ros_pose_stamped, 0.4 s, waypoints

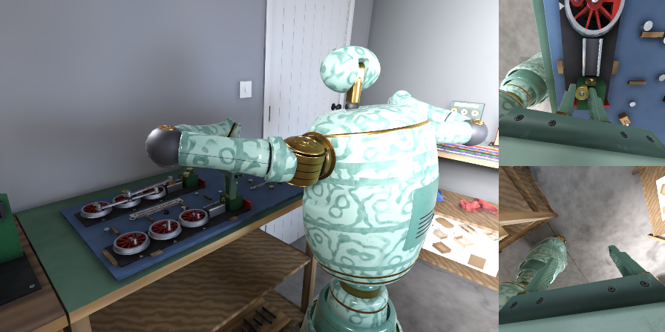R 169 -530 132, 2 -2 -100, -27 -96 1, 98. L 387 209 78, 0 0 -100, 98 -21 0, 23. Base. Camera -324 817 508, 67 -66 -33, -70 -72 1
right_pose: {position: {x: 0.1691, y: -0.5303, z: 0.1322}, orientation: {x: 0.991, y: -0.135, z: 0.009, w: 0.008}}
right_gripper: {position: 0.0976}
left_pose: {position: {x: 0.3869, y: 0.2089, z: 0.0780}, orientation: {x: -0.779, y: -0.627, z: 0.001, w: 0.001}}
left_gripper: {position: 0.0231}
base: {forward: 0.0000, left: 0.0000, turn_left: 0.000}

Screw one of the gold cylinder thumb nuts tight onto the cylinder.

right_pose: {position: {x: 0.1695, y: -0.5303, z: 0.1321}, orientation: {x: 0.991, y: -0.135, z: 0.009, w: 0.008}}
left_pose: {position: {x: 0.3872, y: 0.2088, z: 0.0777}, orientation: {x: -0.756, y: -0.655, z: 0.001, w: 0.001}}
left_gripper: {position: 0.0000}
base: {forward: -0.0001, left: 0.0001, turn_left: 0.000}
